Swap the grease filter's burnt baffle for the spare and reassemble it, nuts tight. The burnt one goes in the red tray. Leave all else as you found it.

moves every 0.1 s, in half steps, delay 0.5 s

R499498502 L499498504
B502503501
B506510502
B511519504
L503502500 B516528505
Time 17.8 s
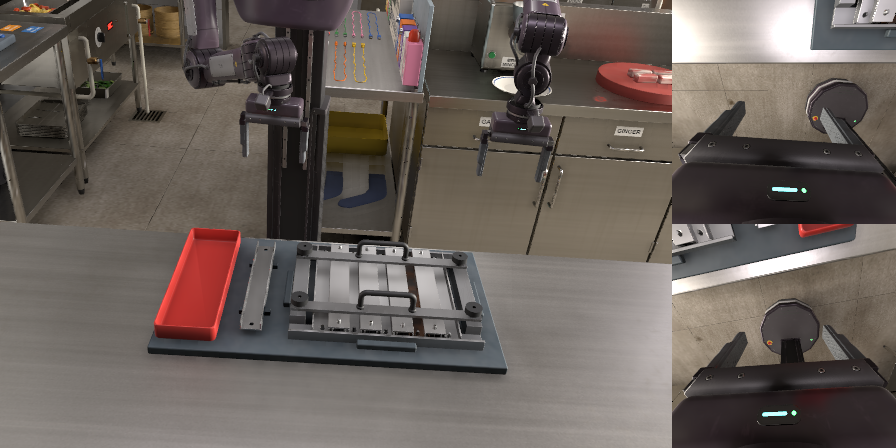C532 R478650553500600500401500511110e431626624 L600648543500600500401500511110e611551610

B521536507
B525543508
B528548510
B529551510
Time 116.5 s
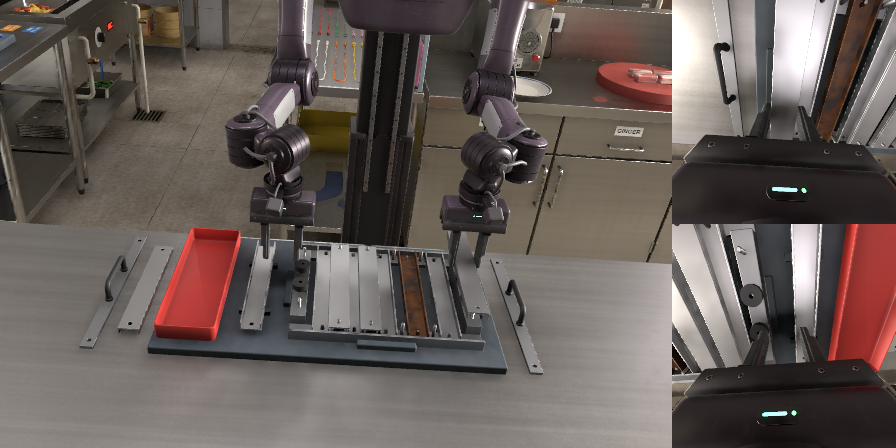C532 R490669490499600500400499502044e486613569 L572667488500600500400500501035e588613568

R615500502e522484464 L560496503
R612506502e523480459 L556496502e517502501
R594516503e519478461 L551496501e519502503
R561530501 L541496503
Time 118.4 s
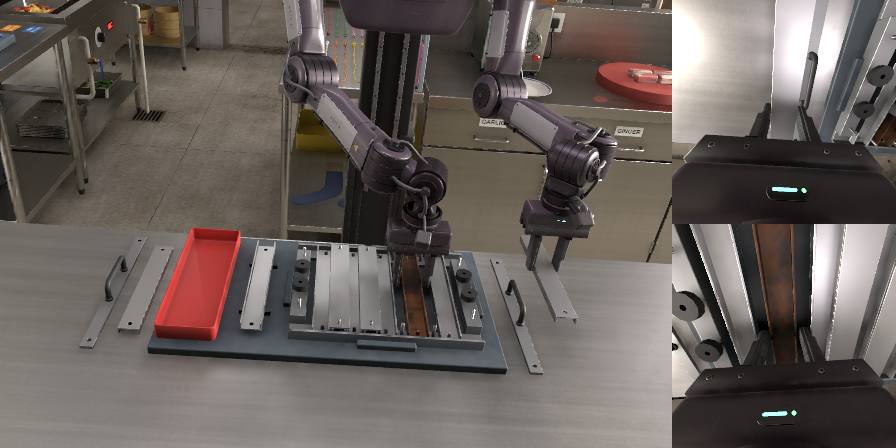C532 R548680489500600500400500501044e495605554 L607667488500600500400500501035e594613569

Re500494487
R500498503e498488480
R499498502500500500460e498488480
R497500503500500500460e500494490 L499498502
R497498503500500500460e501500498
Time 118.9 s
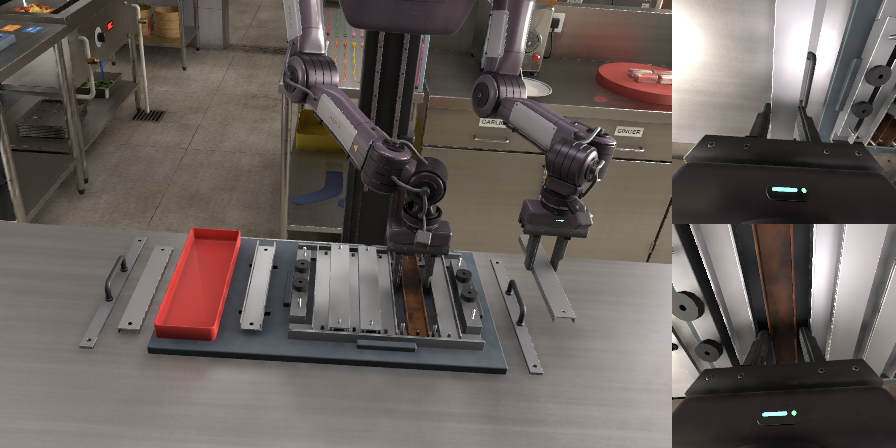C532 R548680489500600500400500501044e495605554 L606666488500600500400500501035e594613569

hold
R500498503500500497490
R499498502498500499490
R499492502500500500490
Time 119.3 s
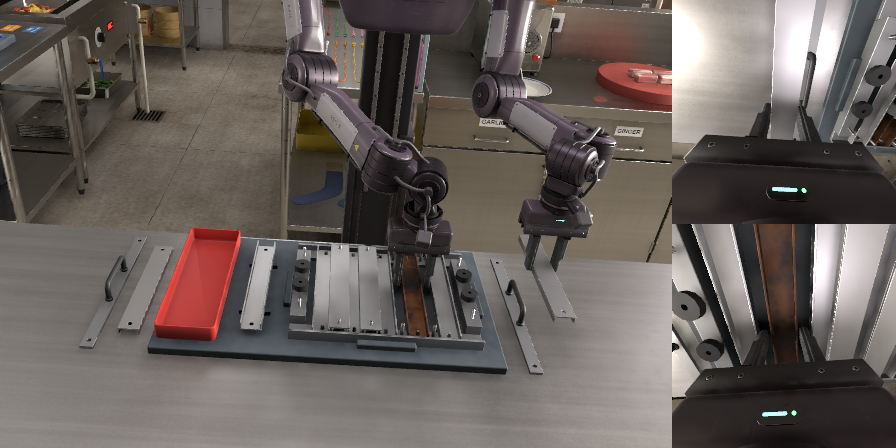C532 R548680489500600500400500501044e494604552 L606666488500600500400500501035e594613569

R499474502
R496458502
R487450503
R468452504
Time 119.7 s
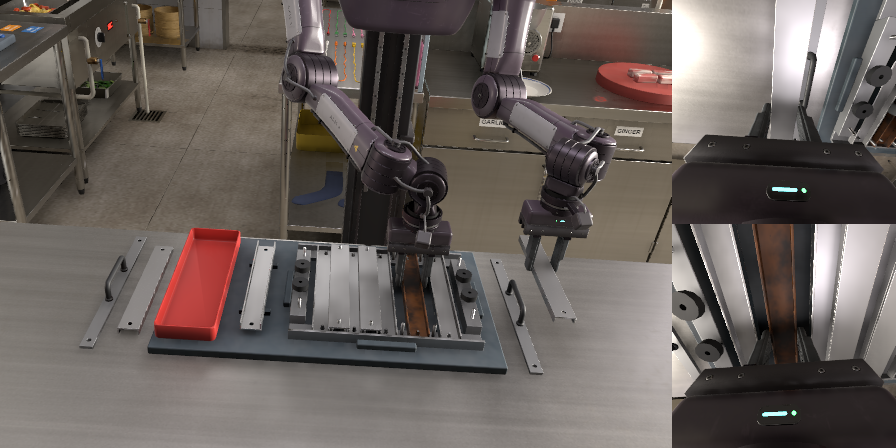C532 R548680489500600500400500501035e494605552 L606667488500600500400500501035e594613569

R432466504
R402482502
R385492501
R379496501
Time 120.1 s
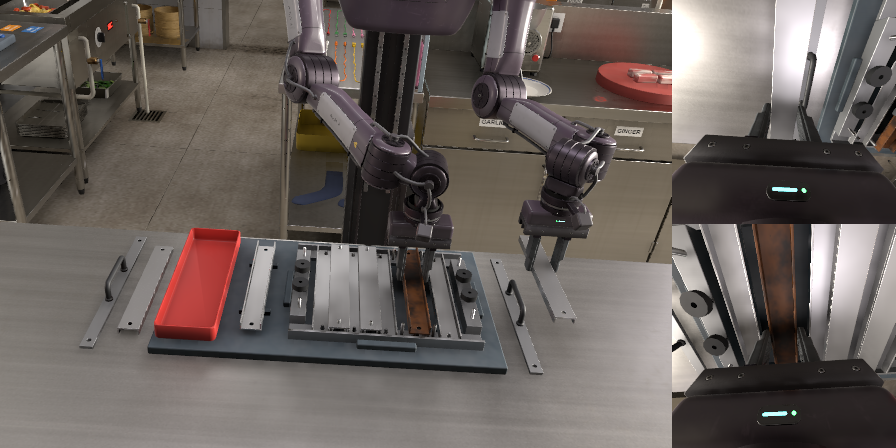C532 R548675489500600500400500502035e495605554 L606667488500600500400500501035e594613569

R378498503e479514535
R378498503e479512532
R380498504e478508521
R381498503e478506511
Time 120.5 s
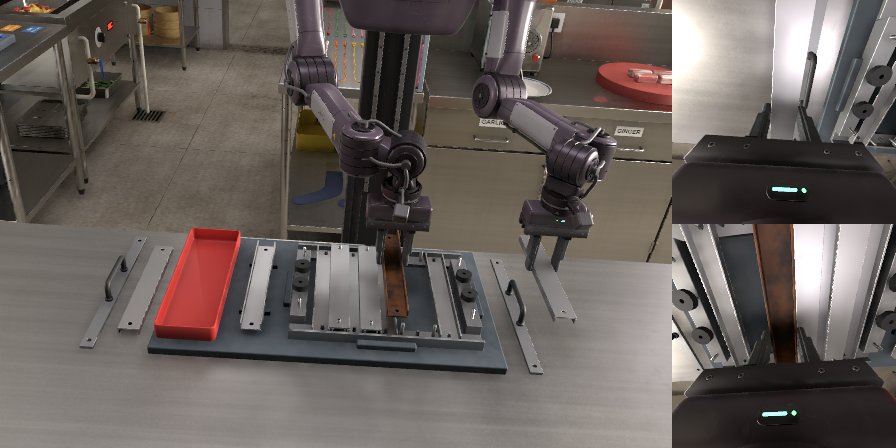C532 R534668489500600500400500502035e495609561 L606667488500600500400500501035e594613569

R379498501e476504504
R379498501
R381498503
R381498503
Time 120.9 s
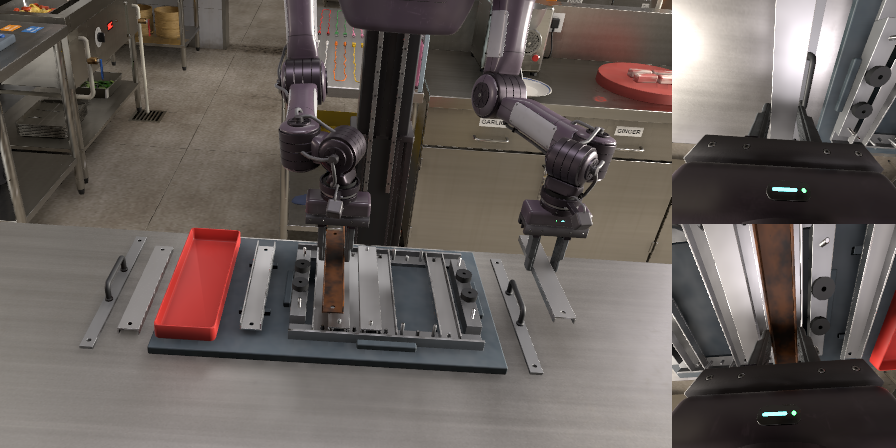C532 R508668489501600500400501501035e491612569 L606666488500600500400500501035e594613569

R384502502
R399508502
R431516502
R462518502
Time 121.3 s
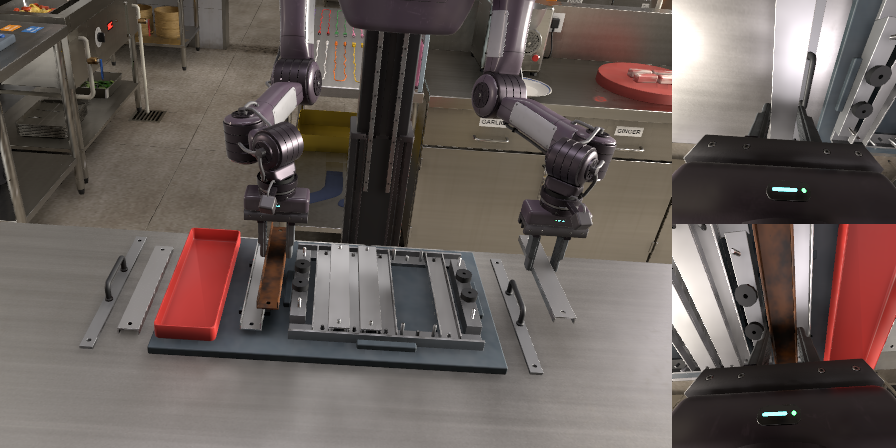C532 R484668490501600500400500502035e487613571 L606667488500600500400500501035e594613569

R486510504
hold
hold
hold
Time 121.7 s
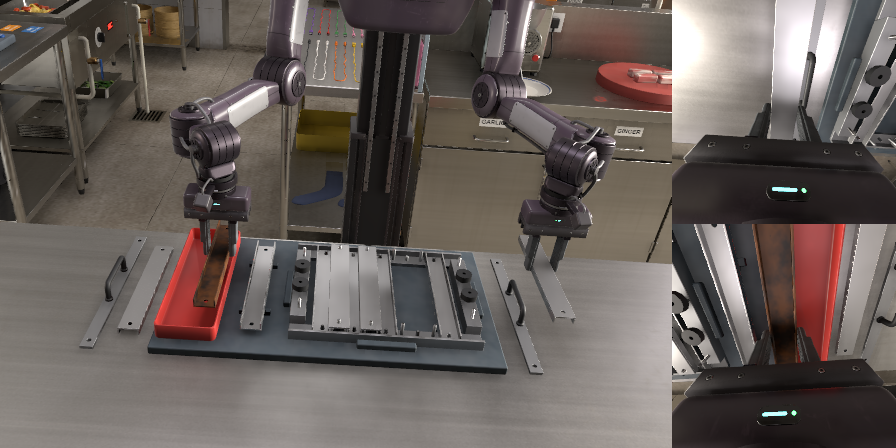C532 R456669490501600500400501501035e478612568 L606666488500600500400500501035e594613569

hold
hold
R503498500
R504498501
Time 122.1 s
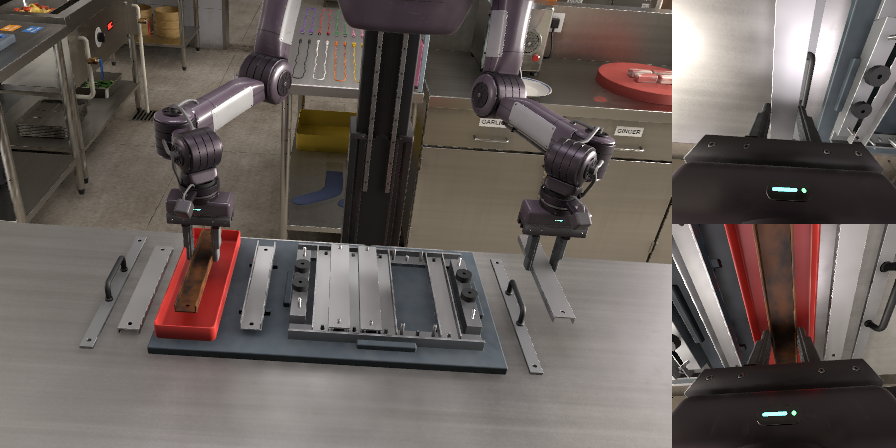C532 R451672490500600500400500501035e472611569 L606666488500600500400500501035e594613569

R503496503
hold
hold
R502510501
R500522500
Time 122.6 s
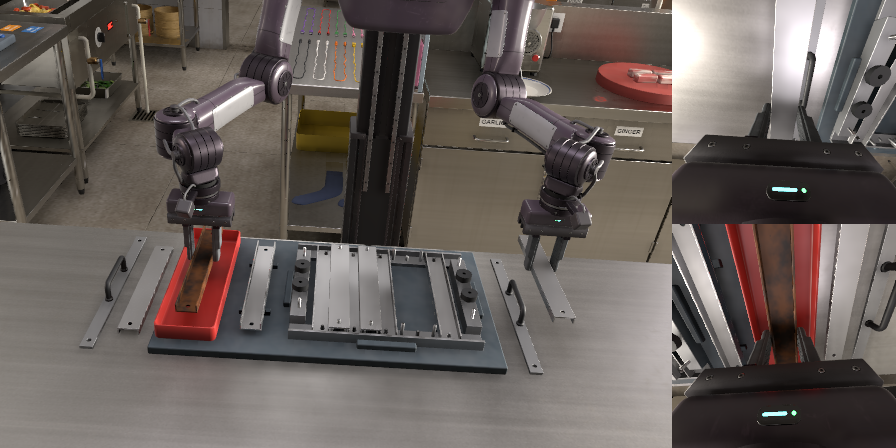C532 R451672490500600500400500502035e472611569 L606666488500600500400500501035e594613569

R499528502
R500528503
R500524503
R500518503
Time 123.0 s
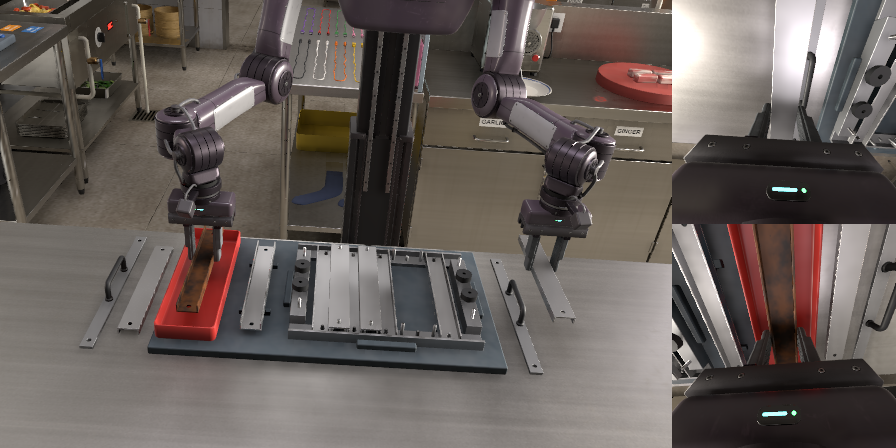C532 R451672490500600500400500502035e472611569 L606666488500600500400500501035e594613569

R500510503
hold
R502498501
hold
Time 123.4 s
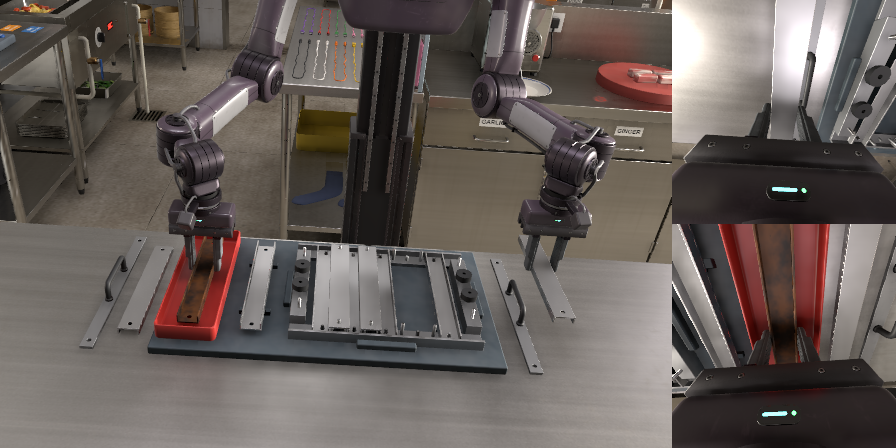C532 R451678490500600500400500501035e467611570 L606666488500600500400500501035e594613569

R502500501500500500510
R500500503500500500509
hold
hold
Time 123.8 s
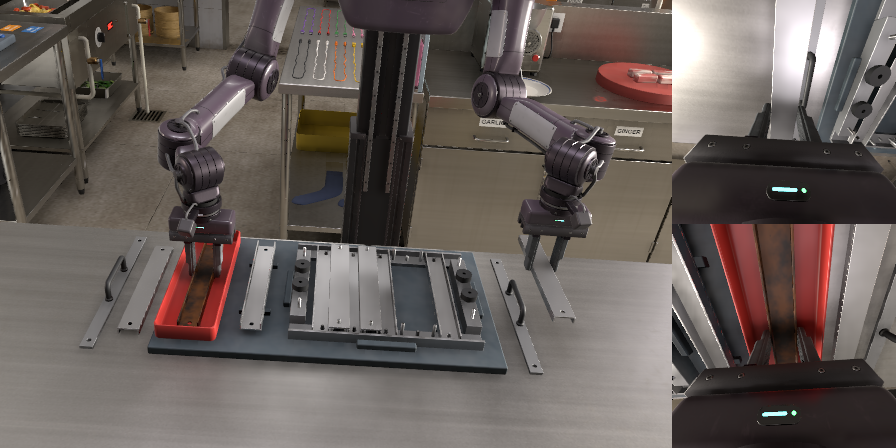C532 R451681490500600500400500502035e465610571 L606666488500600500400500501035e594613569

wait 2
R502494501
R502480501
R503468503
R510464503
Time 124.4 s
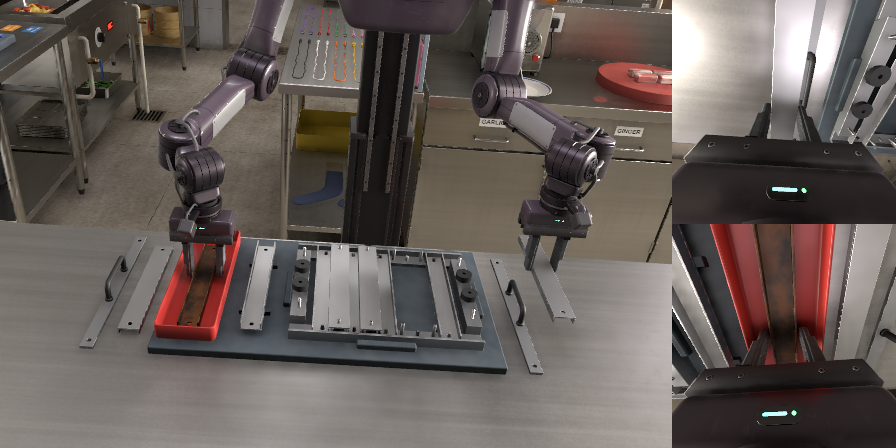C532 R451682490500600500400500502044e465610571 L606667488500600500400500501035e594613569

R522466502
R548478501
R577490501
R591500503
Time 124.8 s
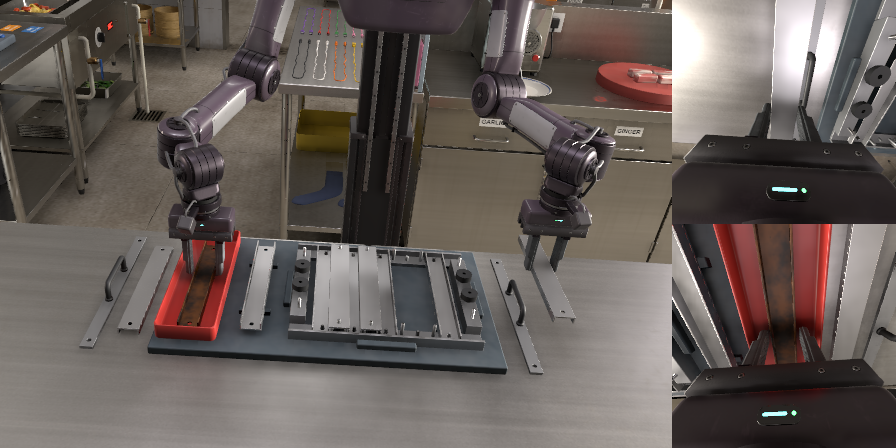C532 R451680490500600500400500502044e466611571 L606666488500600500400500501035e594613569

R591504503
R570504503
R546502504
R522500502
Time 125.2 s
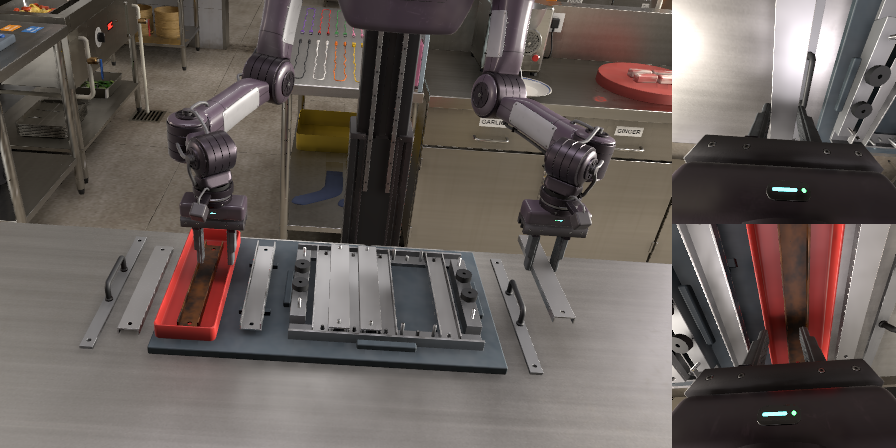C532 R459673490500600500400500502044e473612570 L606666488500600500400500501035e594613569

hold
hold
hold
hold
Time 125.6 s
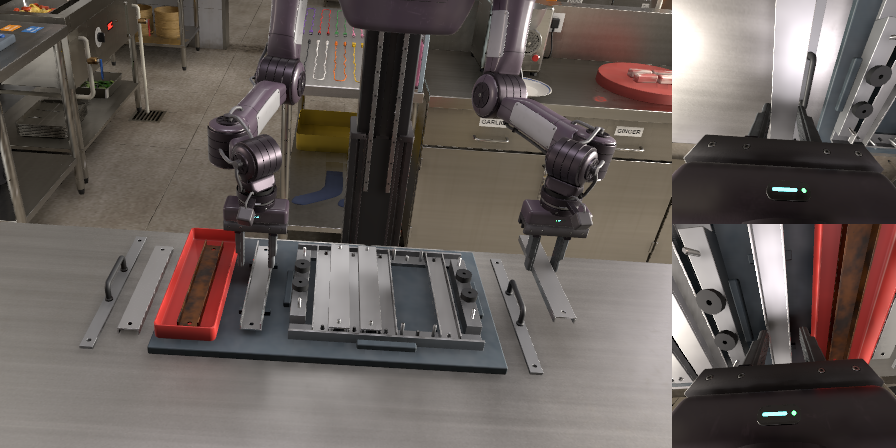C532 R476674490500600500400500502044e479613573 L606667488500600500400500501035e594613569

R499498502
hold
R497498503
hold
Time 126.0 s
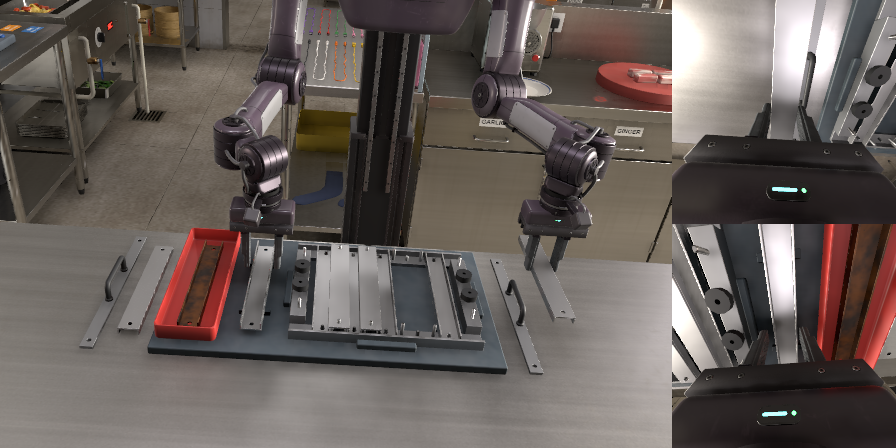C532 R478674490500600500400500502044e480613573 L606666488500600500400500501035e594613569

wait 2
R499510502
R499520502
R499524502
R499522502
R499512502
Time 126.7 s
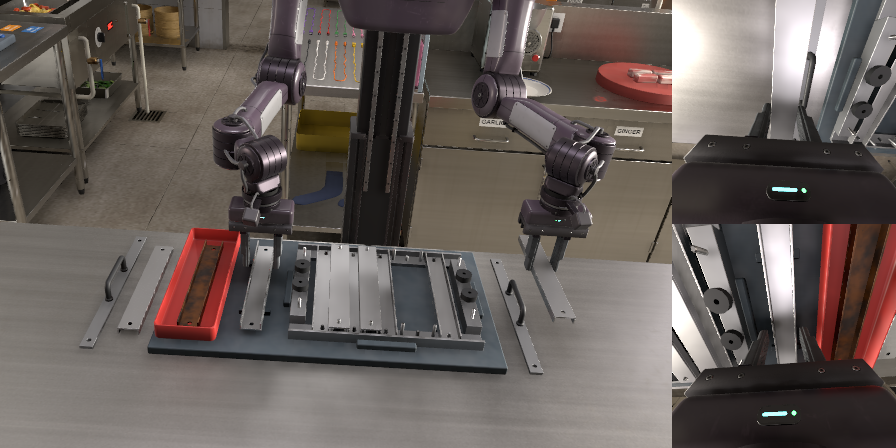C532 R477674490500600500400500502044e480613573 L606666488500600500400500501035e594613569

hold
hold
hold
Re490496490
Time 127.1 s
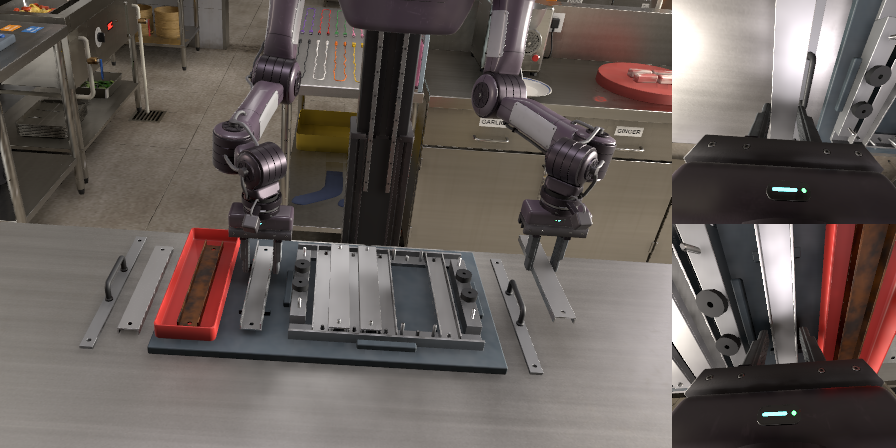C532 R477678490500600500400500502044e476613573 L606666488500600500400500501035e594613569

Re480494483
Re474490478
R500500503500500500460e475490480
R500498503500500500460e484494484
R500498503500500500460
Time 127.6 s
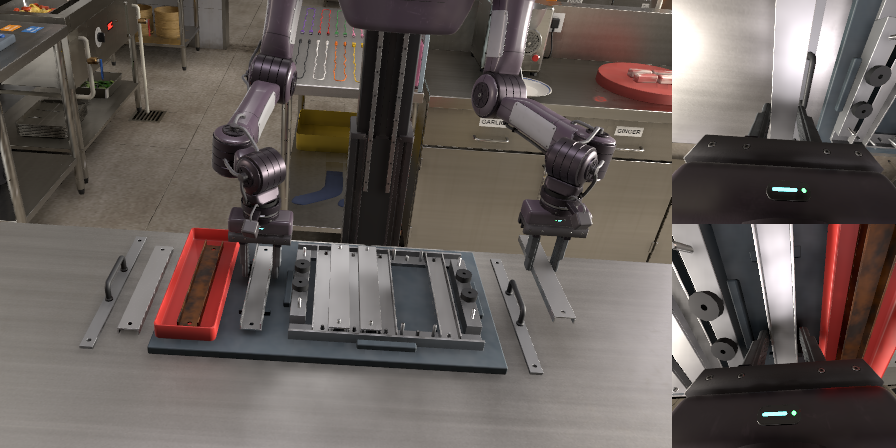C532 R477680490500600500400500502044e475613573 L606666488500600500400500501035e594613569

R503498503500500500460
hold
hold
R500496503
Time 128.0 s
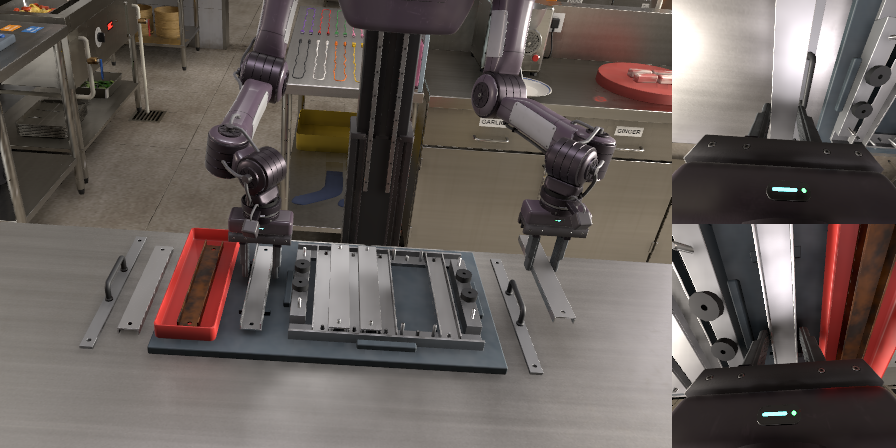C532 R477680490500600500400500502044e470611570 L606667488500600500400500501035e594613569

R503480503
R510464500e541504495
R533452501
R560448503500500500500
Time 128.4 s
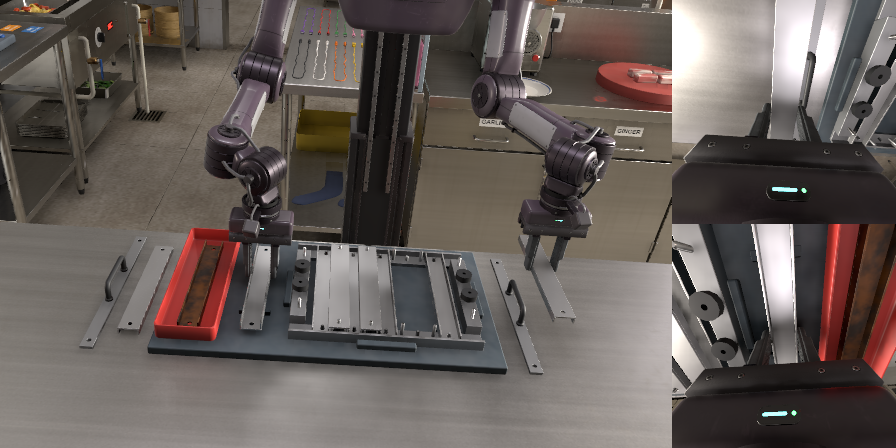C532 R477680490500600500400500502035e469611570 L606666488500600500400500501035e594613569

R584462502
R604482500
R611494501
R611496501
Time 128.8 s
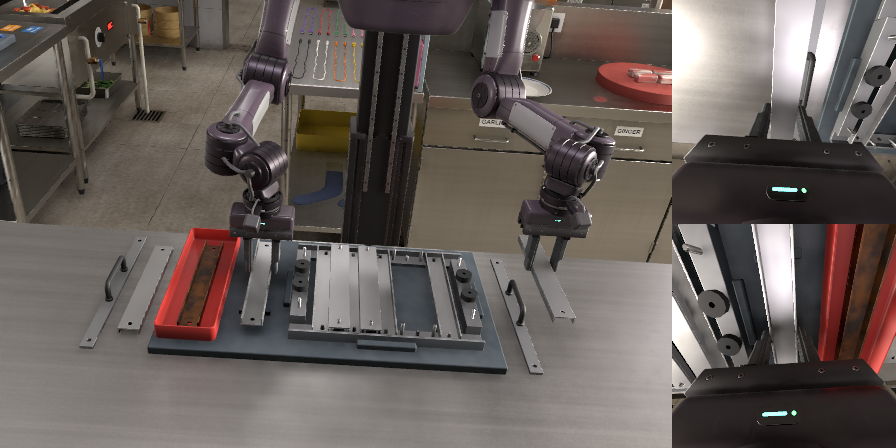C532 R478676490500600500400500502035e474612569 L606666488500600500400500501035e594613569

R610498502
R610498502
R611496501e517484464
R611498501e519482458
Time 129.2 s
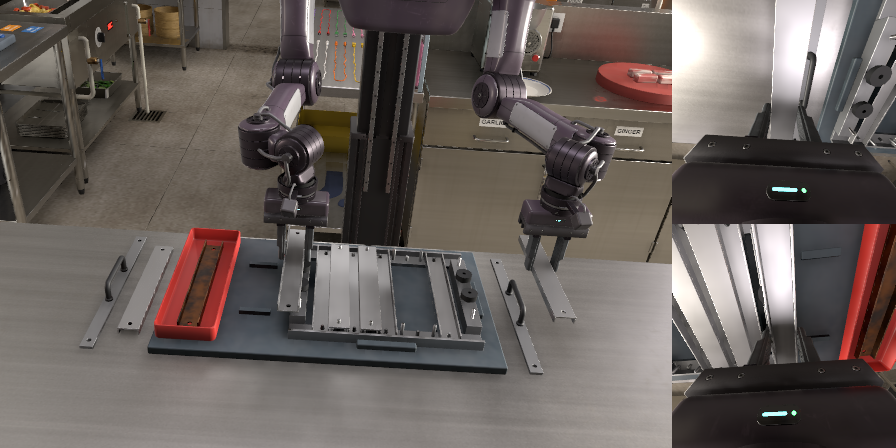C532 R496669490499600500400499502035e488612569 L606667488500600500400500501035e594613569

R604506503e519480458
R591516503
R561522501
R530526501
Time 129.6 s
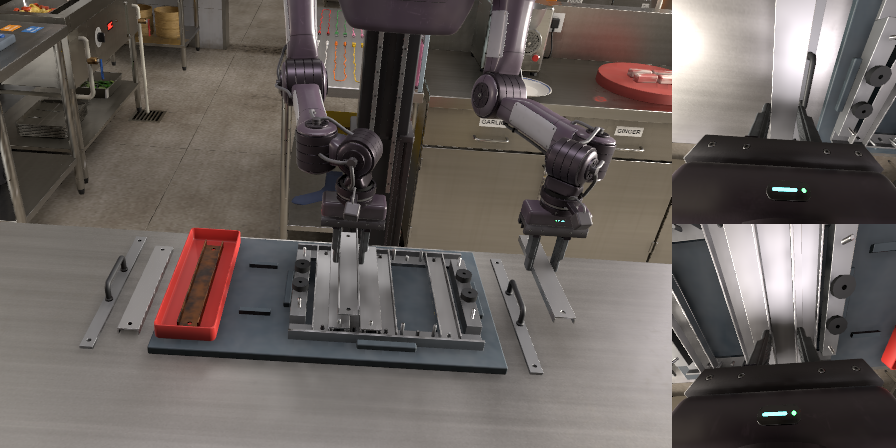C532 R520669489499600500400499502035e492611566 L606667488500600500400500501035e594613569

R509520502
R499512502
R497508503
R497504503
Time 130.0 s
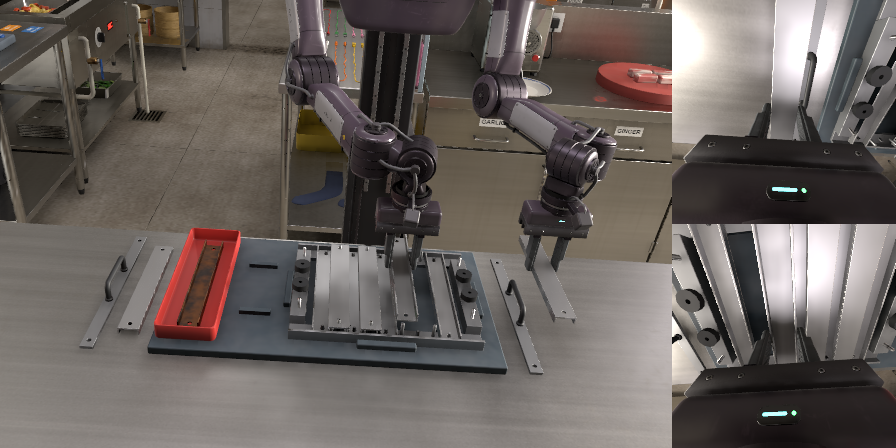C532 R544671489499600500400499502035e496607558 L606667488500600500400500501035e594613569

hold
hold
hold
hold
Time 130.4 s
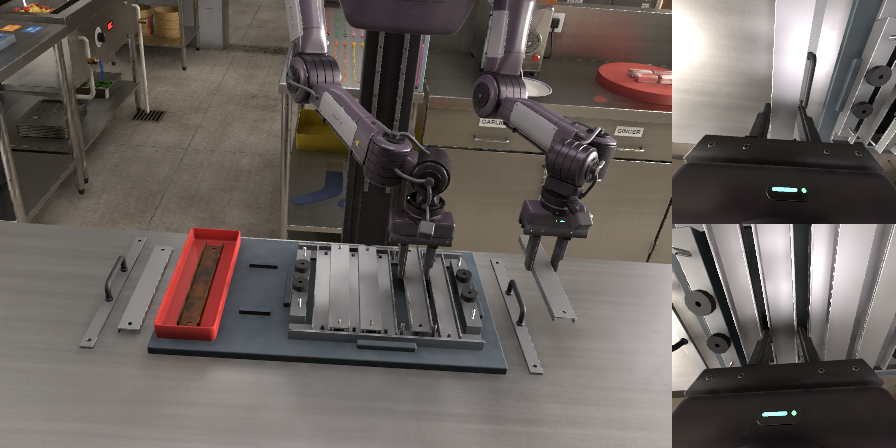C532 R548676489500600500400500502035e496605555 L606667488500600500400500501035e594613569

hold
R497498503
hold
R497498503
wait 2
R497502503
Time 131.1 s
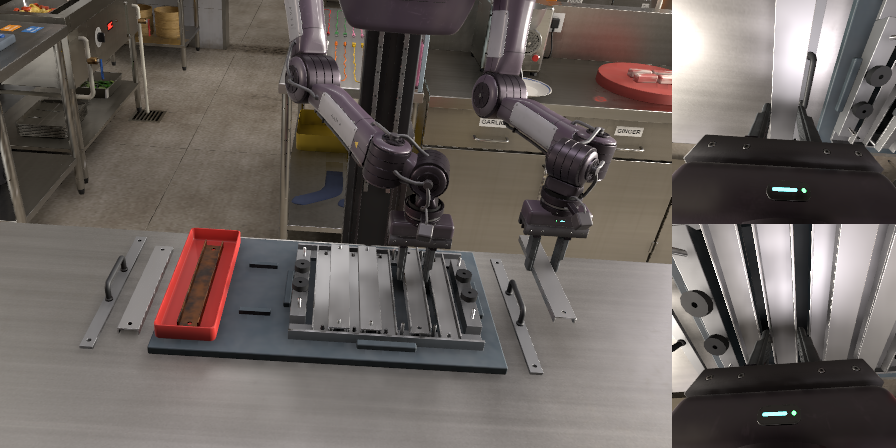C532 R548676489500600500400500502035e496605555 L606667488500600500400500501035e594613569

R497506503
R496504502
R497504500
R499510502
R499512502
R497508503
R497500503498500499500
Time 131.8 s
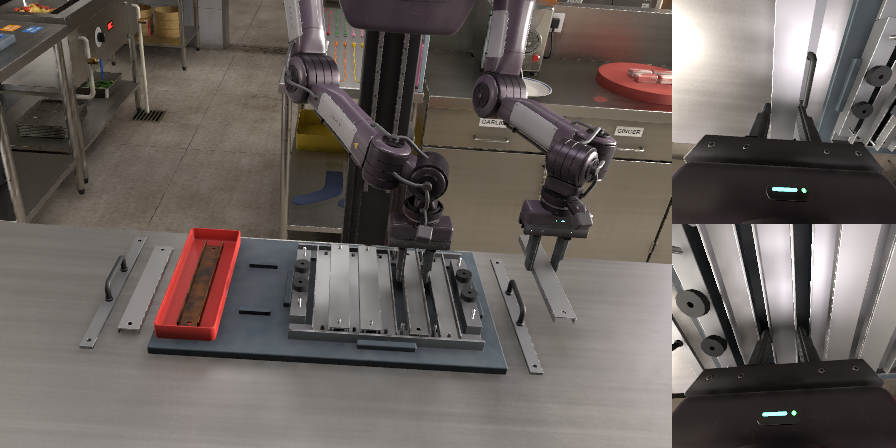C532 R548678489500600500400500502035e495606555 L606667488500600500400500501035e594613569

R497498503
hold
R499500502500500500510
R499500502500500500509
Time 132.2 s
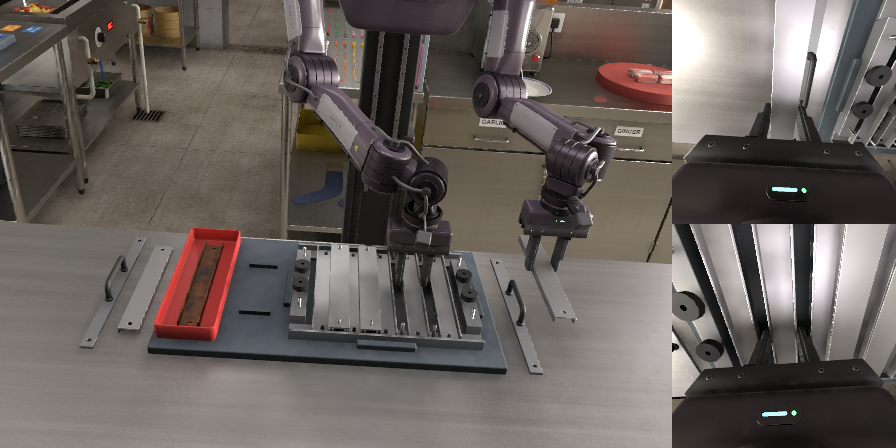C532 R548680489500600500400500502035e495605554 L606667488500600500400500501035e594613569

hold
hold
hold
R496498502
R497494503 L497496503
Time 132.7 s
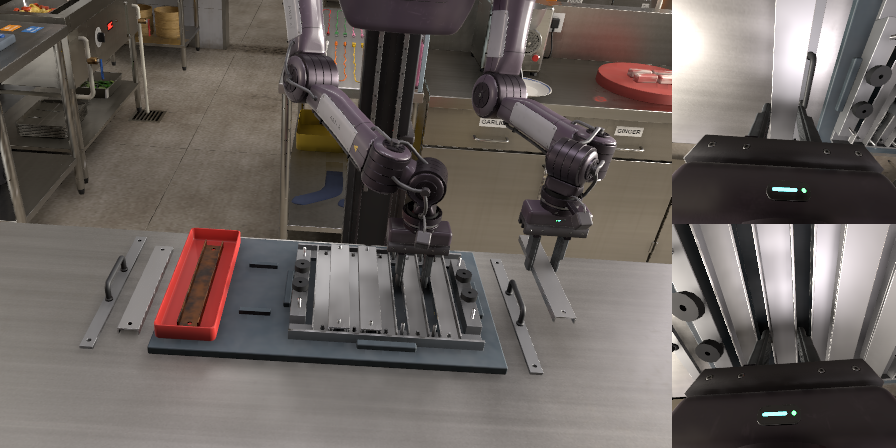C532 R548680489500600500400500502035e495605554 L606667488500600500400500501035e594613569

R499478504 L493496502
R497460503 L487498503
R480454502 L479498503
R458458504 L472498503
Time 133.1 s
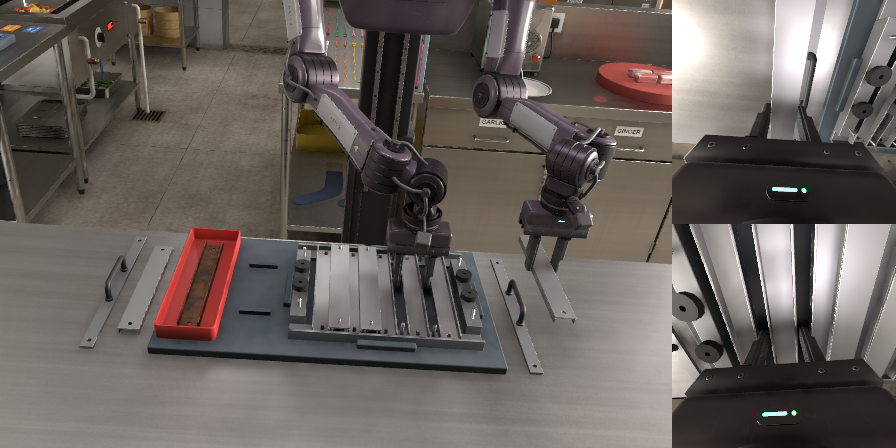C532 R548680489500600500400500502044e495605554 L606667488500600500400500501035e594613569

R422472503 L463498503
R392486502 L456500503
R379494501 L449500502
R375498503 L446500502
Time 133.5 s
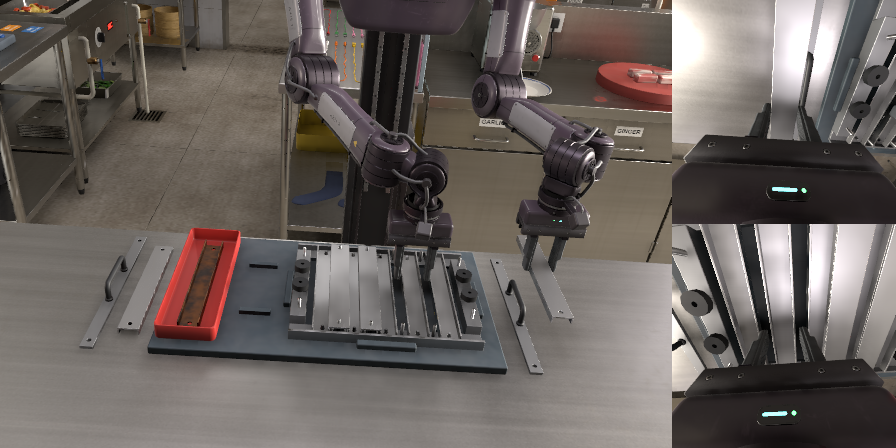C532 R547675489500600500400500502044e496606555 L605667488500600500400500501035e594613569

R378500503 L445500501
R378500503 L445500501
R378498503 L446500502
R378498503e480504509 L446500502
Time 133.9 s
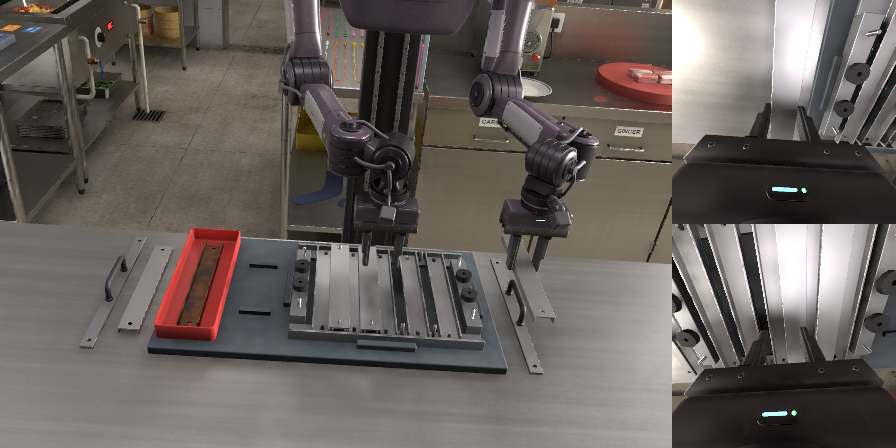C532 R532670489500600500400500502044e493610563 L598667488500600500400500501035e593613570

R379498501e476504506 L445502504
R378498503e471500494 L443500502
R378498503e466498490 L445500501
R379498501 L445500501
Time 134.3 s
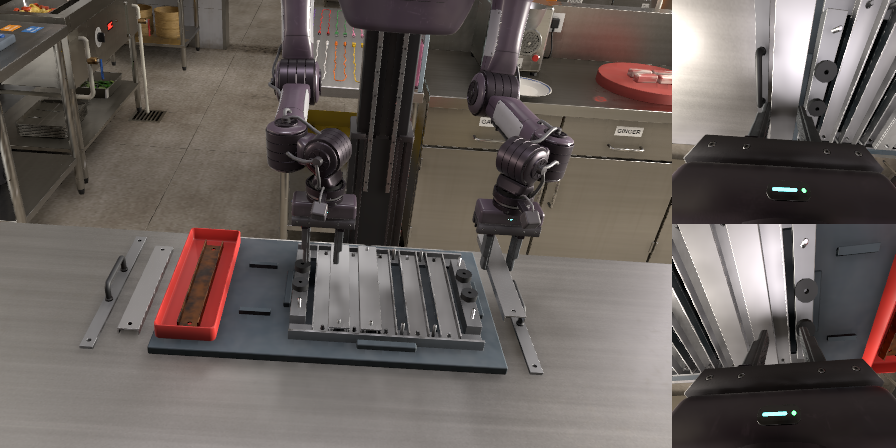C532 R505670490500600500400500502044e488612569 L586667488500600500400500501035e592614571

R379498501 L448502501
R379498501 L449504502
R381498503 L456506503
R384504505 L462508502
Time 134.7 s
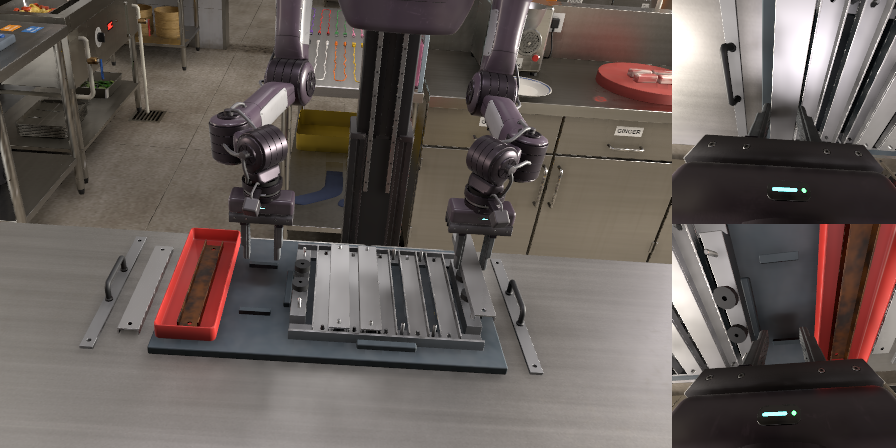C532 R474670490500600500400500502044e484613571 L572668488500600500400500501035e591614571

R399522502 L472510503
R421542502 L482512503
R453546503 L492512501
R482540503 L499510502
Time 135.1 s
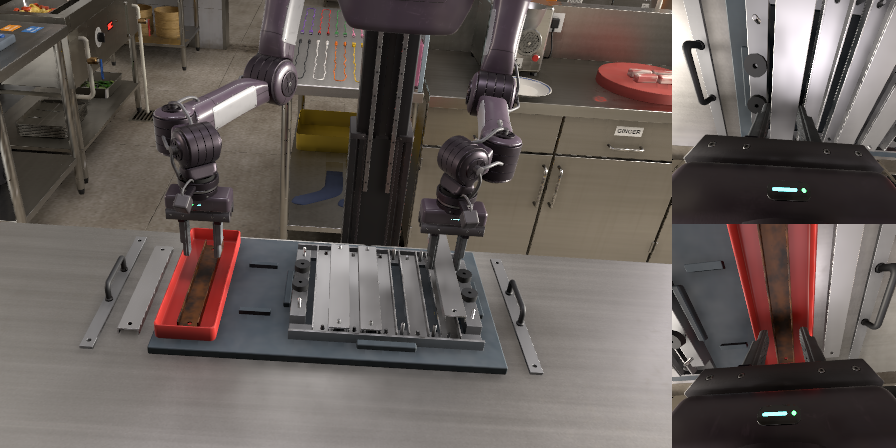C532 R447670490500600500400500502044e475612567 L560669489500600500400500501035e590613568

R500524503 L503508503
L504508501500502500500
R503498503 L502508501
L502504501
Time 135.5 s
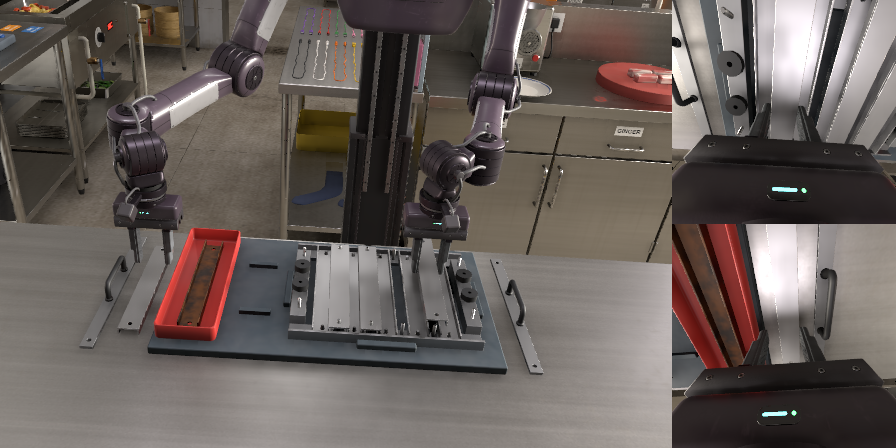C532 R428675491501600500400501502044e458607566 L554672489500600500400500501035e591612566

hold
hold
hold
hold
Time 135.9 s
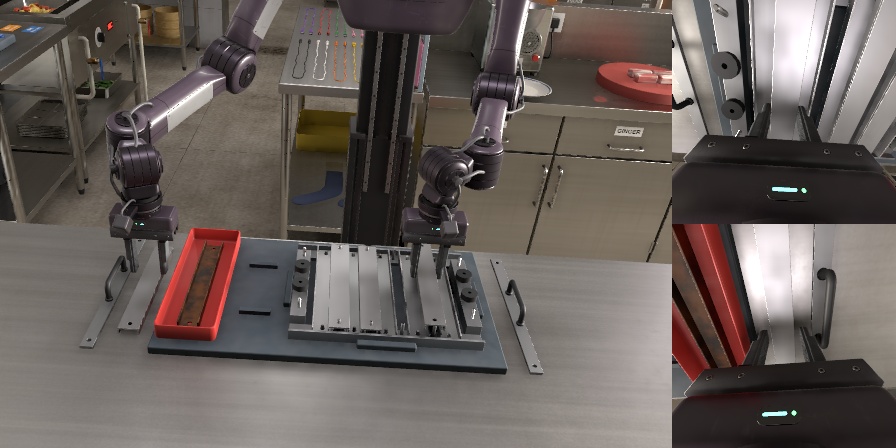C532 R425681491500600500400500502044e454605567 L554674489500600500400500502035e592612565

R506496502 L503500503
R509496502 L505500504
L505498504
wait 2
R502508501 L502502501
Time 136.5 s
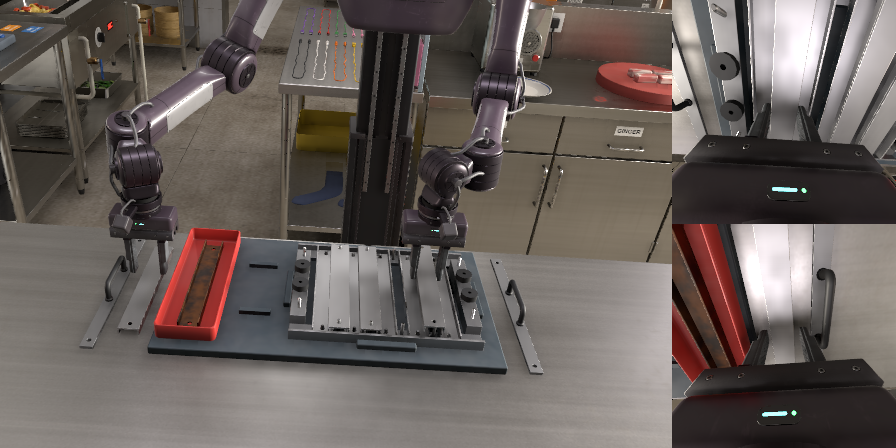C532 R425681491500600500400500502044e454605567 L554675488500600500400500502035e592612565

R502516501 L502506501500498500500
R503520503 L502506501
R502518501 L502506501
R500510503 L503510503
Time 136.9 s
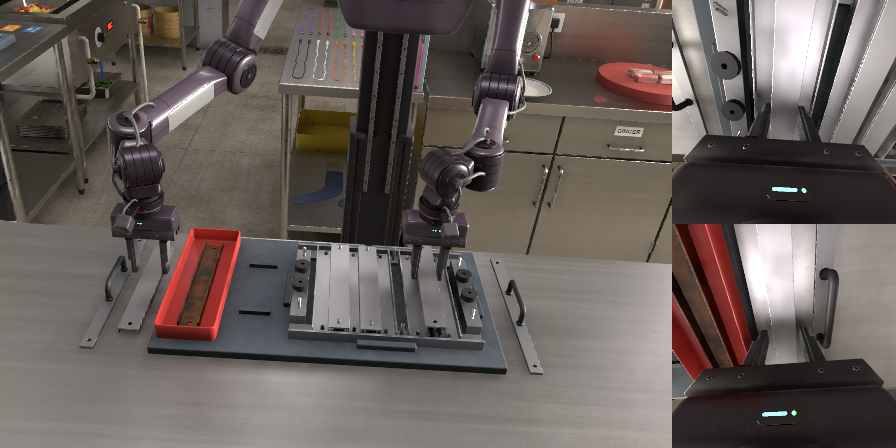C532 R426681491500600500400500502044e454605567 L554675489500600500400500502035e593612565

L503512503
hold
hold
hold
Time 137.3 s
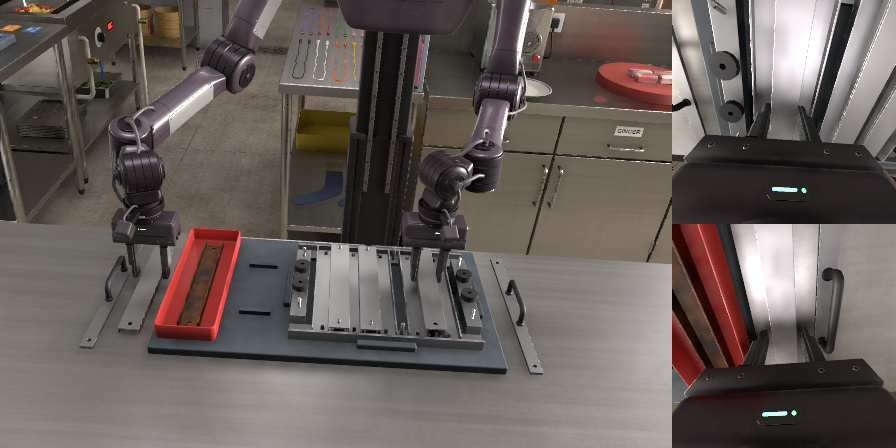C532 R426685490500600500400500502044e453605567 L554677489500600500400500501035e593612565

R503498503500500500460 L503500503500500500510
R503498503500500500460 L503500503500500500509
R503496503500500500460
R502496501
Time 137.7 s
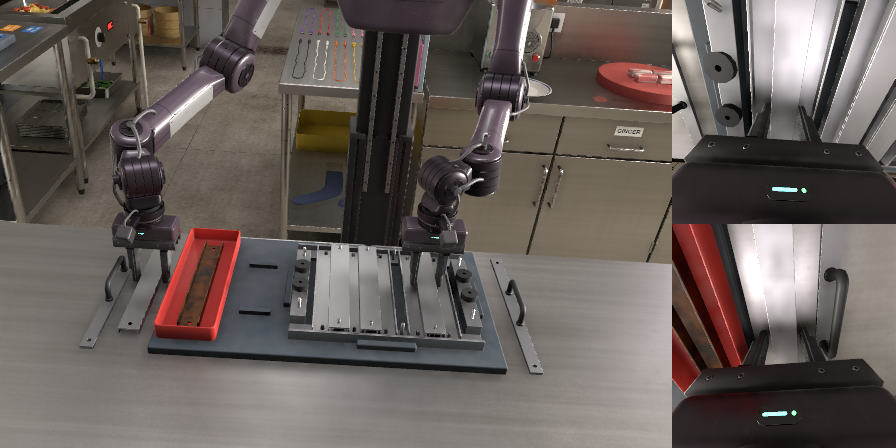C532 R426686491500600500400500502044e453605567 L554679488500600500400500501035e594612564

hold
R500498503500500500463
R502494504 L500498503
R503476503 L500492503
R510456500 L500486503
R528434500 L502478501
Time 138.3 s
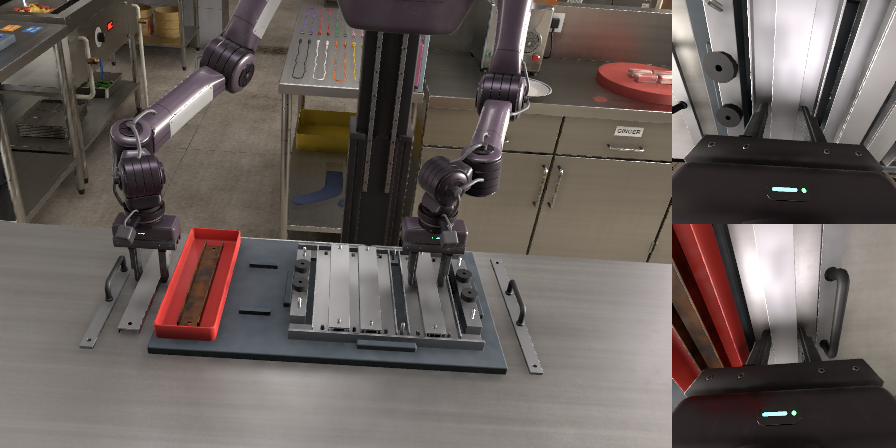C532 R426686491500600500400500502037e453605567 L555679489501600500400501501045e594612564

R553424502 L504470501
R583442504 L510470500
R608468504 L518472500
R622486503 L530476499
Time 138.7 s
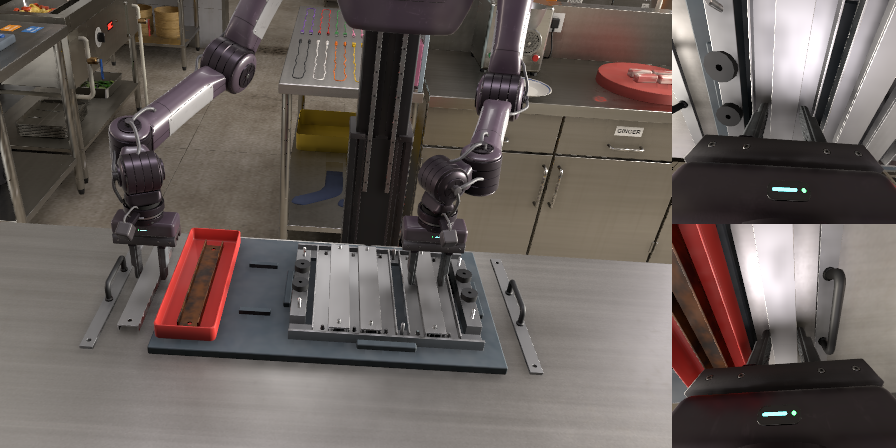C532 R426683491500600500400500502035e454605567 L554678489501600500400501501044e594612564

R624494501 L539480496
R624496501 L549486494e502498494
R624498501 L558492493e508498491
R624498501 L562494491e509498492
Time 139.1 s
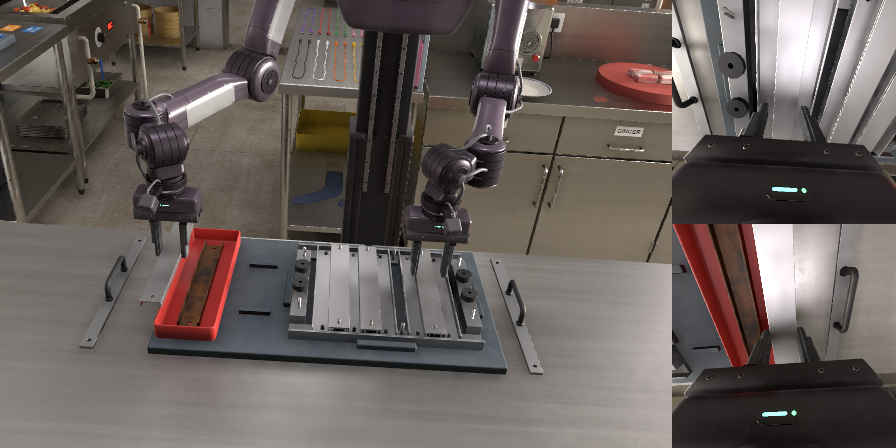C532 R440671491500600500400500502035e466609566 L556672488500600500400500501044e591612566

R625498502 L562498491e512498492
R624496501 L560498493
R624496501 L559498494
R622496500 L558498493
